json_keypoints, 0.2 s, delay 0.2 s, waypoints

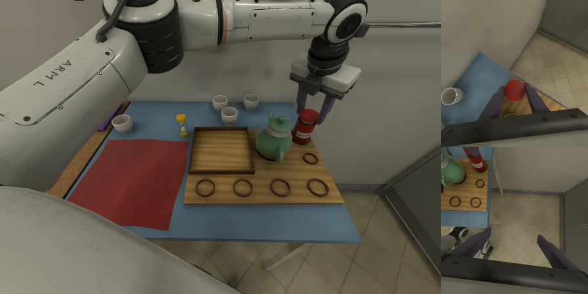R 395 -338 959, 24 7 -97, 30 -95 0, 128. L 623 -47 888, 33 -17 -93, -44 -90 0, 54. Base. Camera 142 32 1187, 62 27 -74, 41 -91 0
{"right": {"points": [366.6, -347.1, 1075.4, 372.9, -267.8, 958.9, 416.9, -409.2, 959.3]}, "left": {"points": [583.0, -26.9, 999.7, 606.4, -80.1, 888.4, 639.1, -13.5, 888.2]}, "base": [0.0, 0.0, 0.000]}

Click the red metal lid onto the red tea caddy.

{"right": {"points": [366.2, -347.1, 1075.7, 372.8, -267.7, 959.4, 416.1, -409.3, 959.5]}, "left": {"points": [582.3, -26.8, 993.3, 608.6, -76.4, 882.3, 637.5, -17.1, 882.2]}, "base": [0.0, 0.0, -0.001]}
